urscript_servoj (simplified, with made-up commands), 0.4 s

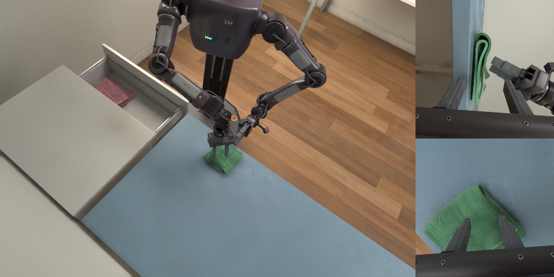R joints 68 -4 -80 66 -65 -39 116, 546 155 837, 39 20 -90, 47 -88 0, 44. L joints 14 61 -92 101 68 8 141, 421 214 807, 93 -37 0, 0 0 100, 60. Torso joints 700. Base. Camera 1100 140 1940, -49 -5 -87, -26 96 9
right: servoj([1.1895, -0.0650, -1.4020, 1.1457, -1.1317, -0.6821, 2.0214])
right: rq_move(153)
left: servoj([0.2454, 1.0644, -1.6121, 1.7666, 1.1820, 0.1454, 2.4542])
left: rq_move(115)
set_torso([0.700])
set_base([0.000, 0.000, 0.0000])

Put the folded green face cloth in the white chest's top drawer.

right: servoj([1.1623, -0.0840, -1.4300, 1.1035, -1.0732, -0.6782, 1.9811])
left: servoj([0.2464, 1.0659, -1.6113, 1.7690, 1.1792, 0.1431, 2.4532])
set_base([0.000, 0.000, 0.0003])
